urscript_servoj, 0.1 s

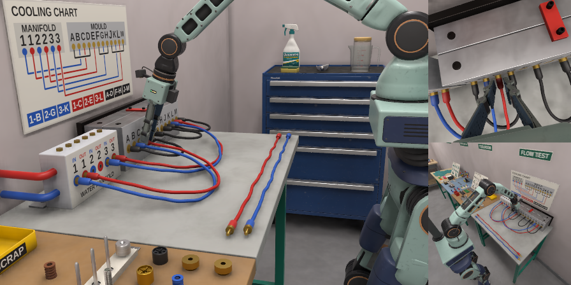R joints 5 53 7 78 -11 29 7, 721 -6 81, 35 -1 -94, 0 -100 1, 23. Torso joints 432. Base. Camera 185 1081 398, 28 -92 -28, -96 -28 -3
servoj([0.0786, 0.9234, 0.1156, 1.3692, -0.1914, 0.5022, 0.1243])
rq_move(213)
set_torso([0.432])
set_base([0.000, 0.000, 0.0000])

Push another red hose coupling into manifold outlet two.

servoj([0.1057, 0.8641, 0.1551, 1.4204, -0.1960, 0.5141, 0.0647])
